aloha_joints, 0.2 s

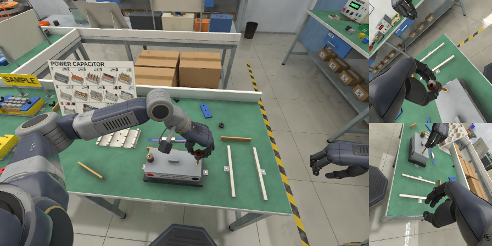R joints 100 74 -76 101 110 -91 -63, 333 -378 207, 0 0 -100, 42 91 0, 15, tips 15 32 124, 24 62 125, 6 62 125, -10 40 66, -21 39 59. L joints 34 72 -85 106 87 -63 -22, 381 -12 166, 1 -1 -100, -2 100 -1, 20, tips 15 -28 124, 24 -63 125, 6 -62 125, -10 -42 56, -22 -42 51. Torso joints 593. Base. Head 6 50. Camera 109 8 650, 64 7 -77, 11 -99 0
[0.602, 1.263, -1.492, 1.845, 1.517, -1.105, -0.380, 0.20, 0.015, -0.028, 0.124, 0.024, -0.063, 0.125, 0.006, -0.062, 0.125, -0.010, -0.042, 0.056, -0.022, -0.042, 0.051, 1.749, 1.294, -1.327, 1.763, 1.925, -1.582, -1.098, 0.16, 0.015, 0.032, 0.124, 0.024, 0.062, 0.125, 0.006, 0.062, 0.125, -0.010, 0.040, 0.066, -0.021, 0.039, 0.059, 0.593, 0.000, 0.000, 0.000, 0.110, 0.874]

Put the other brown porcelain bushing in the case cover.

[0.604, 1.253, -1.503, 1.851, 1.494, -1.091, -0.379, 0.05, 0.017, -0.045, 0.119, 0.022, -0.054, 0.122, 0.005, -0.054, 0.122, -0.011, -0.042, 0.056, -0.021, -0.041, 0.051, 1.749, 1.294, -1.327, 1.763, 1.925, -1.582, -1.098, 0.16, 0.015, 0.032, 0.124, 0.024, 0.062, 0.125, 0.006, 0.062, 0.125, -0.010, 0.040, 0.066, -0.021, 0.039, 0.059, 0.593, 0.000, 0.000, 0.000, 0.110, 0.874]
